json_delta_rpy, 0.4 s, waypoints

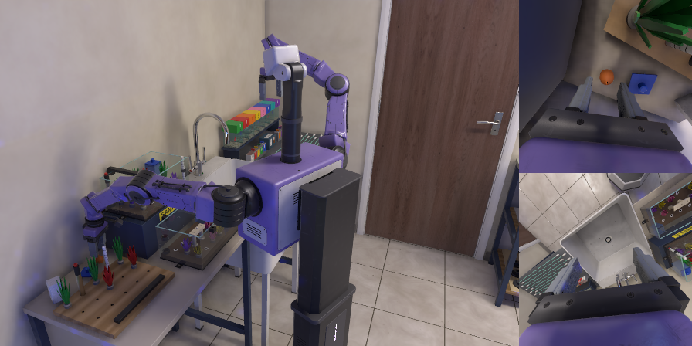R 473 -347 538, 0 0 -100, 0 100 0, 94. L 651 439 35, 8 6 -99, -61 80 0, 46. Base. Camera -699 858 929, 66 -63 -41, -70 -72 -1

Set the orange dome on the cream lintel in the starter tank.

{"right": {"position": {"x": 0.1, "y": 0.0, "z": -0.1}}, "left": {"position": {"x": -1.8, "y": 0.1, "z": -37.9}}, "base": {"forward": 0.1, "left": 0.0, "turn_left": 0.0}}
